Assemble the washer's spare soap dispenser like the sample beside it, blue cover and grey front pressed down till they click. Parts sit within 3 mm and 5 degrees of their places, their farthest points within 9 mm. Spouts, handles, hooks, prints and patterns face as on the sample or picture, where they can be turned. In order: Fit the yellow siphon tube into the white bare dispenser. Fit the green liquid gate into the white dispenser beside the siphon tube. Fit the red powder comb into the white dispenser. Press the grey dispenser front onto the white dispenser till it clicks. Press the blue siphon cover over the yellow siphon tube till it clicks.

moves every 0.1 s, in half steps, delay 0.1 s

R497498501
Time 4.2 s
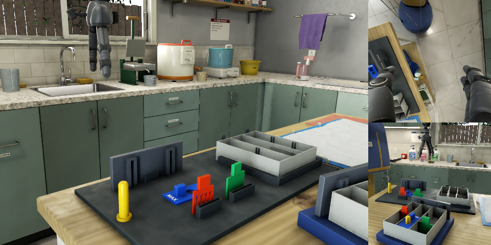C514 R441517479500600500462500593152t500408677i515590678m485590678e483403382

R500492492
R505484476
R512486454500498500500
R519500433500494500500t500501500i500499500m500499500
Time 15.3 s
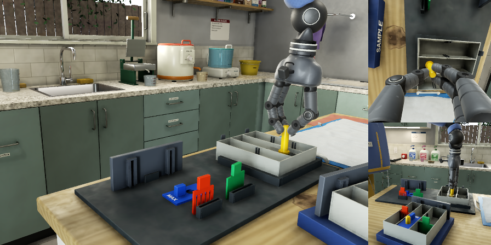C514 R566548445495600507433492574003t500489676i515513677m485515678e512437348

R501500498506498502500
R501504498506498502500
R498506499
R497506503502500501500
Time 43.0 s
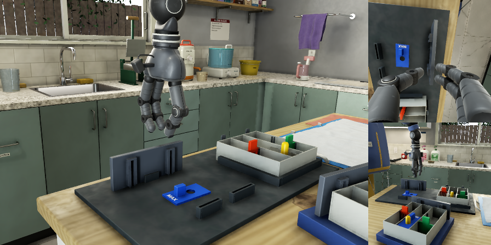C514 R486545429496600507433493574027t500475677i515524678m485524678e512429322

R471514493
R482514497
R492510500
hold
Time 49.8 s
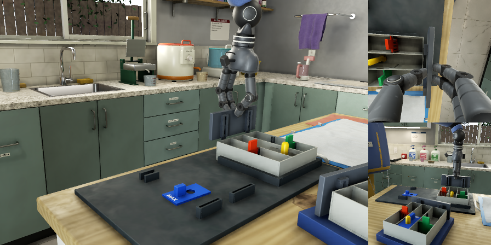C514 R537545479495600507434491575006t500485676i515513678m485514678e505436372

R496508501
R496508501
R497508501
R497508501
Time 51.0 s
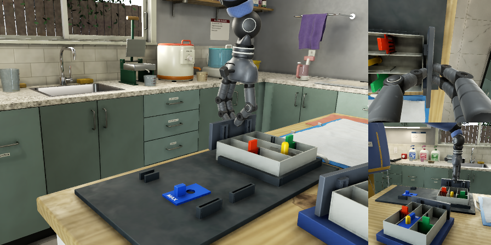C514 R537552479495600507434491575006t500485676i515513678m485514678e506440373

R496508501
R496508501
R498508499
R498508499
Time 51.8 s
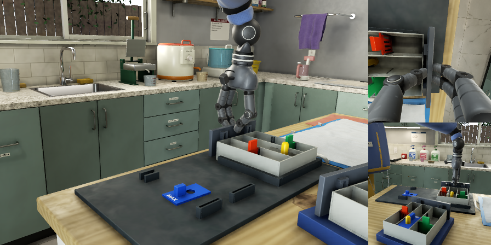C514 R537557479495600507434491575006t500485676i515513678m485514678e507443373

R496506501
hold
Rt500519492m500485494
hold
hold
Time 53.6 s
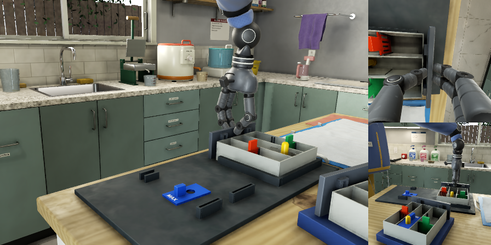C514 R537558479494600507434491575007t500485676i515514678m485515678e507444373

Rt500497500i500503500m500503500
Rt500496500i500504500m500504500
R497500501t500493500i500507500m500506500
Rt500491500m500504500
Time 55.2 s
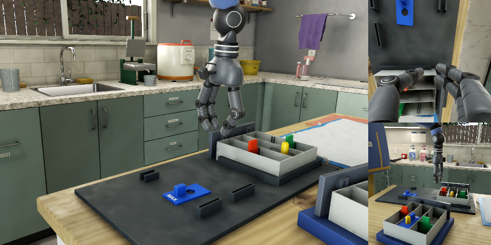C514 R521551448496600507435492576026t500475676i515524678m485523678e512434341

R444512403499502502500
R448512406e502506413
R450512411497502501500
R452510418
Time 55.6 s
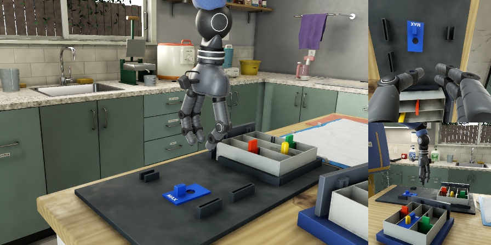C514 R511553428496600507436492577026t500475676i515524678m485523678e514435321

R456510426
R462512434
R467514444
R473516454498502499500e498510460
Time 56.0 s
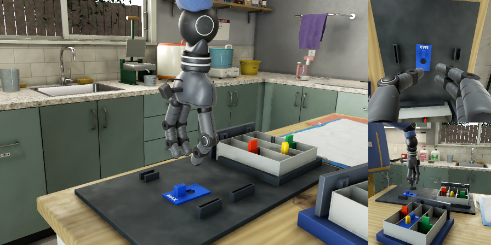C514 R503556412496600507437492577026t500475676i515524678m485523678e513436306

R478518464e499512470
R484518476e500512479
R490518486
R494512494
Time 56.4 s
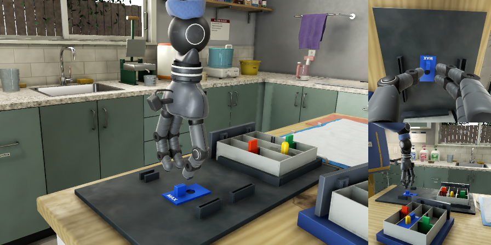C514 R499560405496600506437493578026t500475676i515524678m485523678e513438299

hold
hold
hold
hold
hold
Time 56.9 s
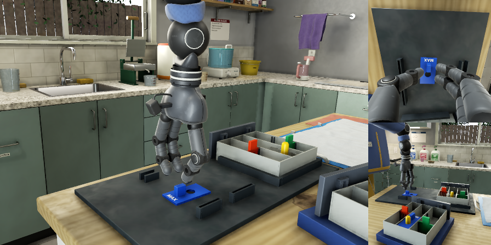C514 R499562405496600506437493578026t500475676i515524678m485523678e513439299

R499498504
hold
hold
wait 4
R497510501
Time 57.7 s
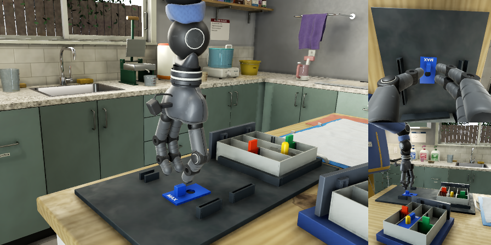C514 R499562405496600506437493578026t500475676i515524678m485523678e513439299

R497522501
R498530499
R496530499t500504500i500497500m500496500
R496526499i500496500m500495500
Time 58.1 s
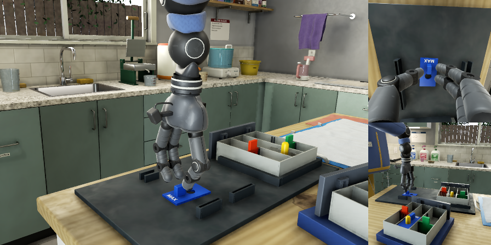C514 R499567405496600506437493578026t500475676i515524678m485523678e514442300

R496518501t500504500m500495500
Rt500504500i500496500m500495500
Rt500504500i500496500m500495500
R497498501t500504500i500496500m500495500
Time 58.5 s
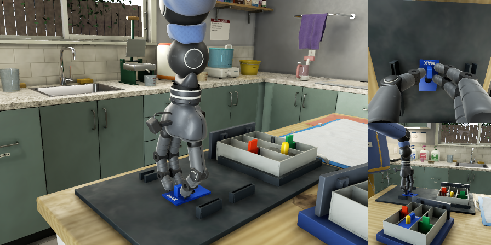C514 R499570405496600506437493578016t500480676i515519678m485517678e515445300

Rt500504500i500496500m500495500
Rt500504500i500496500m500495500
Rt500499500i500496500m500500499
Ri500496500m500500499
Rt500505498i500498499m500495498
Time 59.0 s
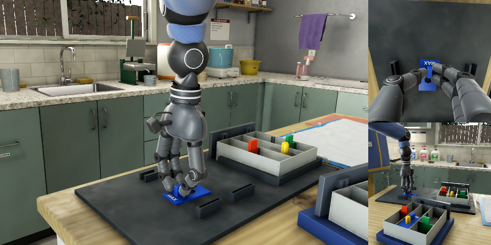C514 R499570405496600506437493578009t500482677i515514678m485514678e515445300

Rt500513495i500494497m500489497
Rt500516494i500492496m500487496
Ri500491496
hold
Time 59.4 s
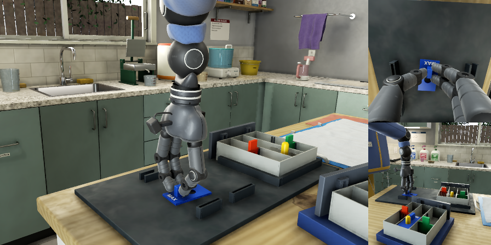C514 R499570405496600506437493578006t500485676i515514677m485513678e515445300

R499494502t500515494i500490496m500488495
R508480509500502500500m500487495e497490503
R520466517500508500500e495480509
R536458532498524499500t500515493i500489495e498480520
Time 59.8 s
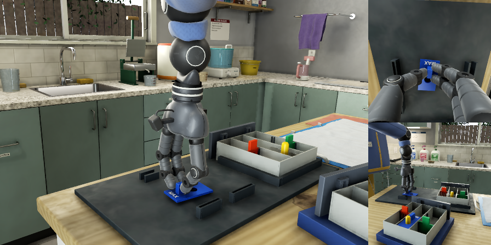C514 R500568406496600506438493578006t500485676i515514677m485513678e515444301

R553456544496540499500e501484530
R564462551496550499500e503490543
R569466555496552499500t500517492i500488495m500485493e504494547
R571470556497554497500t500519492i500487495m500483493e505498552
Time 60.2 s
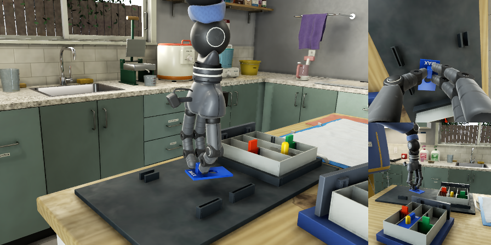C514 R512560415497600505463494593006t500485676i515513677m485513678e515440307

R569470555497554497500e504498554
R569468555496554499500t500519491e498480566
R569468555496554499500i500486494e491468575
R571468556496552499500e493478575
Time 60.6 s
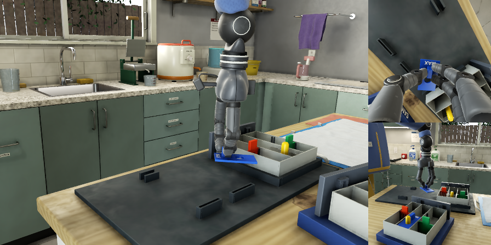C514 R527554426499600503502497600005t500485676i515514677m485513678e515438319

R571468556496552499500e496494574
R571470556496554499500e489484582
R569470555496554499500e488488586
R567470554496550499500e489500581
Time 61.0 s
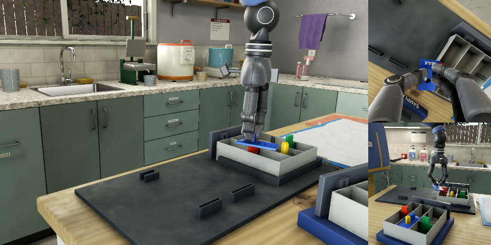C514 R543549438498600500540501592005t500485676i515514677m485513678e512433336

R562476549498548499500e489504582
R555486545498542499500e485502581
R548494540498534499500e487512574
R537508530500520500500e496526560
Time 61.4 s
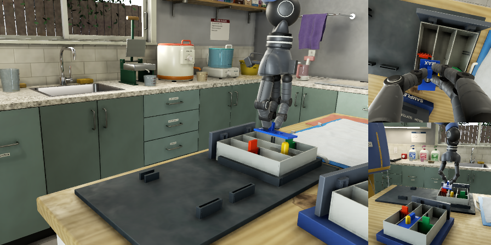C514 R556545448497600499567503574005t500485676i515514677m485513678e509432352

R525520520500510500500
R513522511
R504518508
hold
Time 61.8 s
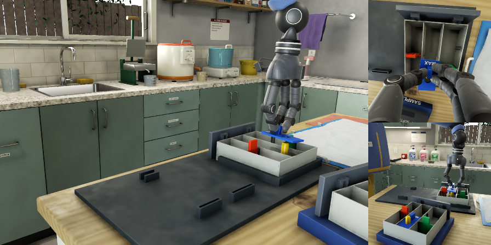C514 R561549452496600498572504569005t500485676i515514677m485513678e509436361

R496502501
R496498501501500498500
hold
hold
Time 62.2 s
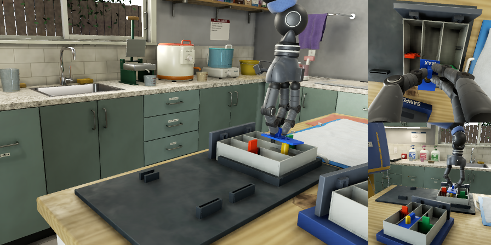C514 R561550452497600499572503569005t500485676i515514677m485513678e509437361

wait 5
R496496499
hold
Rt500518492m500482492
hold
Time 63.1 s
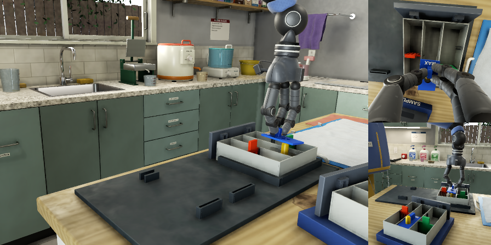C514 R561550452497600499572503569005t500485676i515514677m485513678e509437360

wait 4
R497498501498498499500
R496502501497492497500
R493504502499492496500
R494504500499496497500
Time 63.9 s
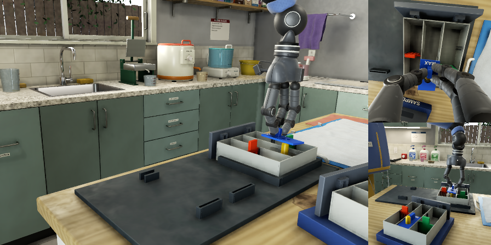C514 R561550452497600498571503571005t500485676i515514677m485513678e509437362

R498504499
R497508501
R497510501
R496508501
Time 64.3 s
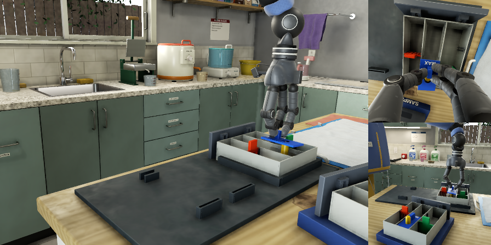C514 R561552452498600497569503572005t500485676i515514677m485513678e509437362

R496508501
R498508499
R498508499
R497506501
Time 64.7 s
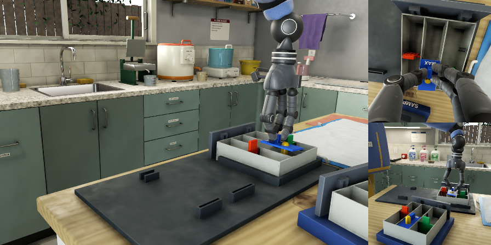C514 R561555452498600497569503572005t500485676i515514677m485513678e509439362

R497506501
R497506501
R497504501
R497502501
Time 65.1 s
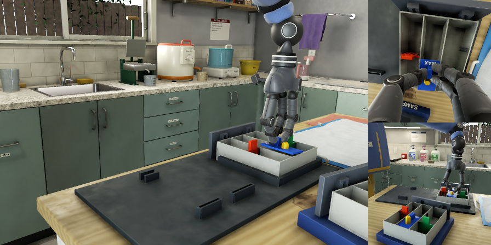C514 R561556452498600497569503572005t500485676i515514677m485513678e510440362

R497502501503500499500
R496502499504500495500
R495502496507500492500
R492504498510500488500
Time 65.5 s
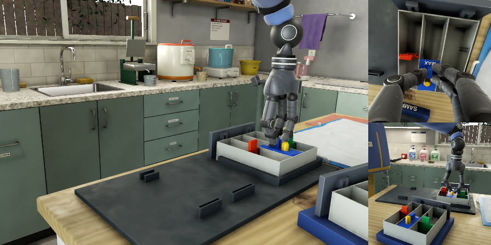C514 R561558452500600499569501572005t500485676i515514677m485513678e510441360

R493504496510500488500e511502459
R494504498e504500480
R496502501e503506499
hold
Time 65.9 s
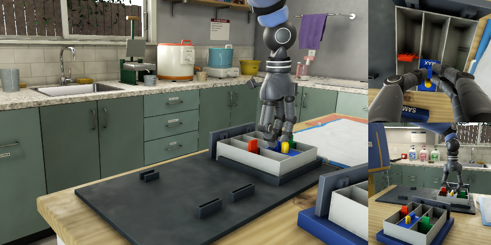C514 R560559451506600505569492572005t500485676i515514677m485513678e512439352

hold
hold
R498504499
R498506499
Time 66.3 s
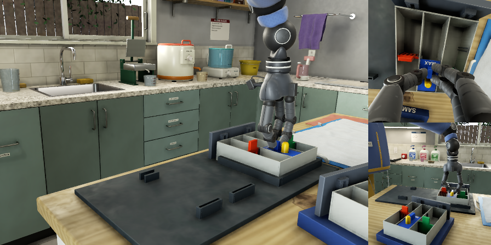C514 R560559451506600505569492572005t500485676i515514677m485513678e512440352

R498508499
R498510499i500487495m500482491
R498514499
R498516499
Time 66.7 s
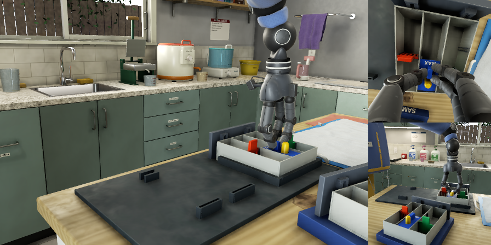C514 R560559451506600505569492572005t500485676i515513677m485512678e512440352

hold
Rt500518491i500486494m500484494
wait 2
R498508499
R498502499t500514494i500490496m500488495
R498500499t500505498i500496499m500496499
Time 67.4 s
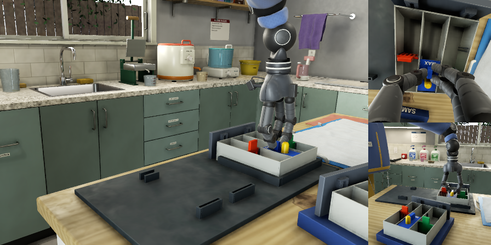C514 R560559452506600505569492572005t500485675i515513677m485512677e512440352

Rt500499500i500501500m500501500
R496500499t500498500i500502500m500502500
Rt500497500i500503500m500503500
Ri500503500m500503500
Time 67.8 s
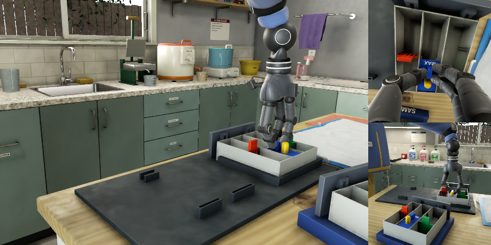C514 R561559452506600505569492572009t500483676i515515677m485514678e512440352

hold
Rt500500499
Rt500499500m500503500
Ri500501500
Rt500498501i500502501
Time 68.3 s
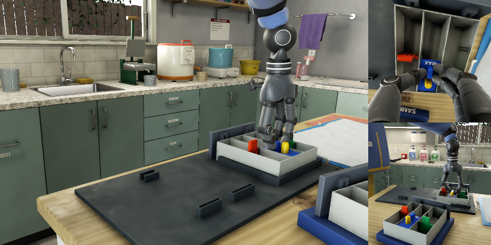C514 R560560451506600505569492572014t500481675i515518677m485517678e512440352

hold
Rm500501500
hold
R497494501t500498501
R497480501
R497460501
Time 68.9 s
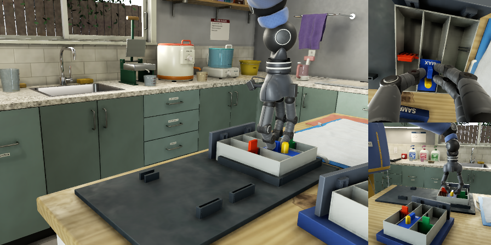C514 R560559451506600504569493572018t500479676i515519678m485520678e512440352

R497444501e491476501
R497434501e489470503
R495436503e488470505
R497444501i500501500e490476505
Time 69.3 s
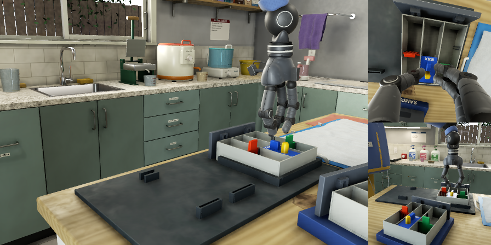C514 R560548451506600505569492572019t500478677i515519678m485520678e511434351

R497454501e492482506
R497462501e492486504
R497468501500500500500
R497478501
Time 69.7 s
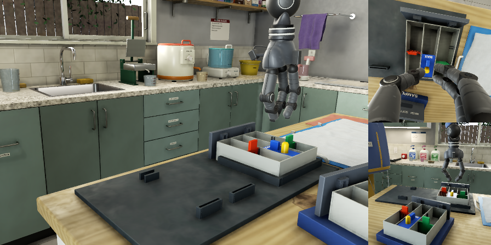C514 R560539451506600505569492572019t500478677i515520678m485520678e509429351

R497486501
hold
hold
hold
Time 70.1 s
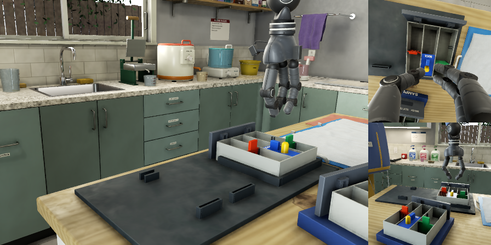C514 R561537451506600505569492572019t500478677i515520678m485520678e508427351

R496498501
hold
hold
hold
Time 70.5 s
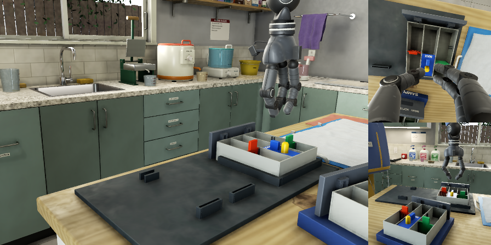C514 R560537451506600505569492572019t500478677i515520678m485520678e508427350

hold
hold
hold
hold
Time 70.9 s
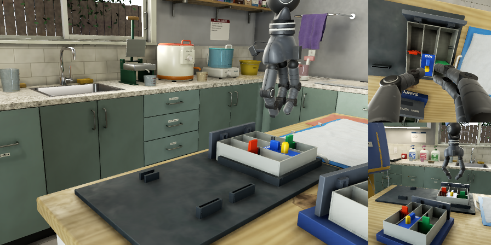C514 R560537451506600505569492572019t500478677i515520678m485520678e508427350

done
